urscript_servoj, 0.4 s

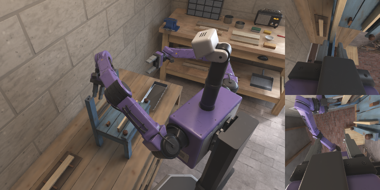R joints 95 58 79 89 28 -77 14, 528 -126 410, -10 100 0, 0 0 -100, 66. L joints 131 12 38 66 -11 -126 4, 566 238 377, -18 46 -87, -93 -36 0, 28. Torso joints 781. Base. Camera -212 657 1196, 51 -51 -69, -70 -71 0
servoj([1.6600, 1.0152, 1.3815, 1.5571, 0.4823, -1.3434, 0.2509]) # right
rq_move(75) # right
servoj([2.2783, 0.2008, 0.6667, 1.1495, -0.1846, -2.1935, 0.0734]) # left
rq_move(179) # left
set_torso([0.781])
set_base([0.000, 0.000, 0.0000])

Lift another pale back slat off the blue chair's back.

servoj([1.6596, 1.0141, 1.3816, 1.5558, 0.4827, -1.3438, 0.2510]) # right
servoj([2.2554, 0.2098, 0.6688, 1.1725, -0.2328, -2.1459, 0.0592]) # left
set_base([0.000, 0.000, 0.0002])
